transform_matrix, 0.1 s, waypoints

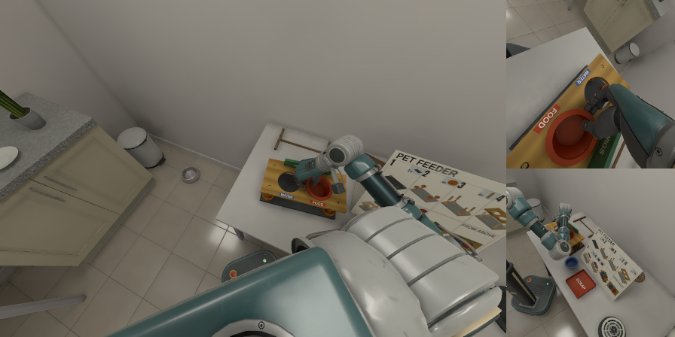R 302 -322 132, -10 -30 -95, 48 82 -32, 18, tips 15 31 125, 24 63 126, 6 63 125, -10 42 58, -22 41 53. Base. Camera 114 -29 725, 47 -17 -86, -35 -94 0
matrix: -0.871 0.481 -0.105 0.302 0.488 0.818 -0.304 -0.322 -0.060 -0.316 -0.947 0.132; gripper: 0.018; thumb: 0.015 0.031 0.125; index: 0.024 0.063 0.126; middle: 0.006 0.063 0.125; ring: -0.010 0.042 0.058; little: -0.022 0.041 0.053
base: 0.000 0.000 0.000

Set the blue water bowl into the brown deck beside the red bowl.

matrix: -0.871 0.480 -0.105 0.300 0.488 0.818 -0.304 -0.325 -0.060 -0.316 -0.947 0.148; gripper: 0.040; thumb: 0.015 0.019 0.124; index: 0.024 0.075 0.125; middle: 0.006 0.075 0.125; ring: -0.010 0.042 0.062; little: -0.021 0.040 0.056
